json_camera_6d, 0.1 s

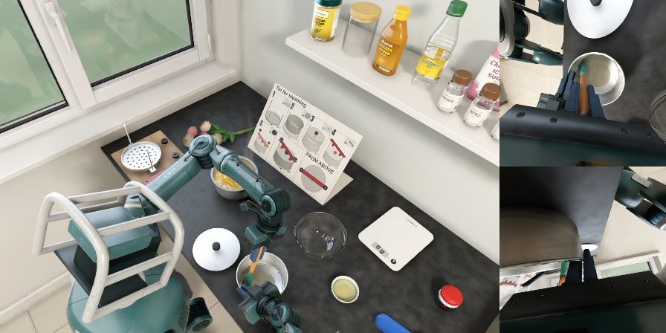R -21 368 1054, -53 -5 85, -76 47 -44, 5. L 20 258 1021, -22 80 56, 79 -19 58, 13. Base. Camera 1091, 1 -67 -75
{"right": {"position": [-0.021, 0.368, 1.054], "rotation": [0.377, 0.880, 0.290, -0.762, 0.473, -0.443], "gripper": 0.005}, "left": {"position": [0.020, 0.258, 1.021], "rotation": [-0.573, -0.573, 0.586, 0.789, -0.191, 0.584], "gripper": 0.013}, "base": [0.000, 0.000, 0.000]}

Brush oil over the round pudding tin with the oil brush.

{"right": {"position": [-0.021, 0.367, 1.054], "rotation": [0.374, 0.881, 0.290, -0.761, 0.470, -0.446], "gripper": 0.000}, "left": {"position": [0.031, 0.273, 1.019], "rotation": [-0.571, -0.603, 0.558, 0.775, -0.171, 0.608], "gripper": 0.000}, "base": [0.000, 0.000, 0.000]}
